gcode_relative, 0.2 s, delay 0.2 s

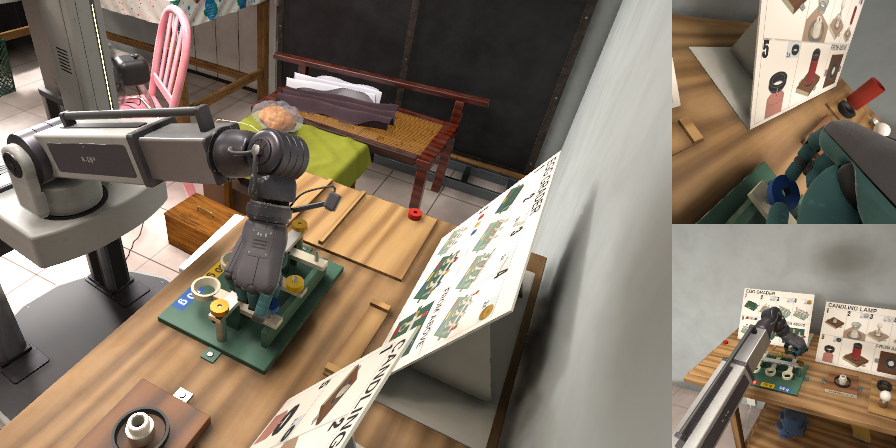R 685 -73 77, -1 6 -100, 37 -93 -6, 6, tips 18 28 104, 18 66 105, 7 32 70, -8 29 64, -17 31 57. Base. Camera 1022 -488 658, -39 69 -61, 83 55 9

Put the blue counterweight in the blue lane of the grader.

G91 G1 X-0.6 Y0.5 Z-8.9 A0.0 B0.0 C0.0 S0.0
